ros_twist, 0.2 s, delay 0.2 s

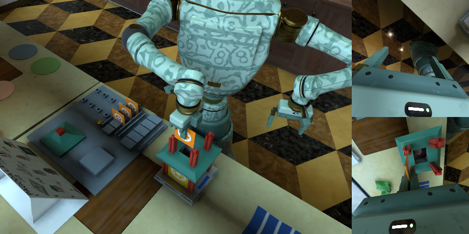R 560 -56 320, 0 0 -100, -92 40 0, 3. L 348 296 218, -1 -1 -100, 0 -100 1, 110. Base. Camera 1108 12 1009, -66 -12 -74, -23 97 5

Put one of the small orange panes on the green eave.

right_twist: {linear: {x: 0.000, y: -0.001, z: -0.024}, angular: {x: 0.00, y: 0.00, z: 0.00}}
right_gripper: {position: 0.000}
left_twist: {linear: {x: 0.000, y: 0.000, z: 0.000}, angular: {x: 0.00, y: 0.00, z: 0.00}}
left_gripper: {position: 0.110}
cmd_vel: {linear: {x: 0.000, y: 0.000}, angular: {z: 0.00}}
